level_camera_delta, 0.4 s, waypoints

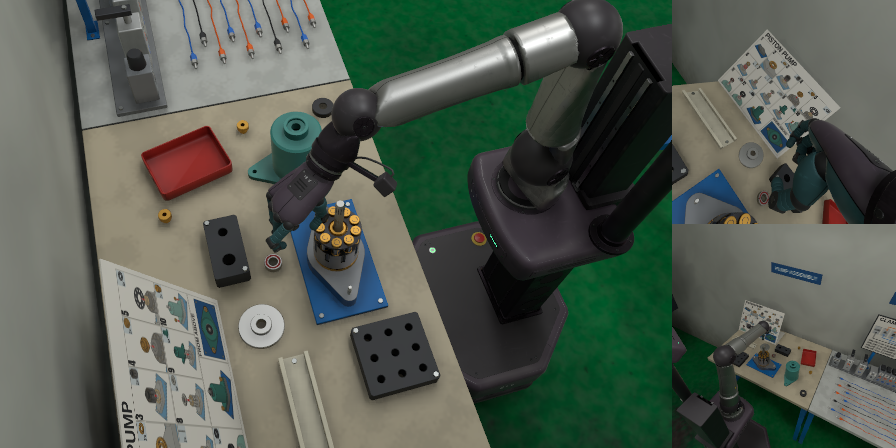R -21 939 497, -3 100 -8, -77 -7 -63, 31, tips 16 15 112, 15 79 112, 6 44 74, -10 40 66, -21 39 59. Base. Camera 2022, 4 87 49, 100 -4 0

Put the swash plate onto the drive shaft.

R460566458485556501499t500500495i500499495m500500501r501500501l500500500 B500500500
